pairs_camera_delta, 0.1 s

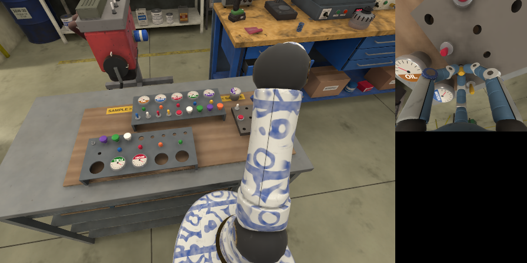R 305 -37 813, -1 61 80, 77 -50 39, 11, tips 0 -13 146, 12 7 146, -12 7 146. Base. Camera 1542, 0 -60 -80

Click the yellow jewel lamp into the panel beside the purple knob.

position x=-9 y=-19 z=-28 rotation rx=+0.1 ry=+0.0 rz=+0.0 grip=-2 thumb thumb_x=+0 thumb_y=+20 thumb_z=-12 index index_x=-25 index_y=-14 index_z=-18 middle middle_x=+25 middle_y=-15 middle_z=-18 | base forward=+0 left=+0 turn_left=+0.0
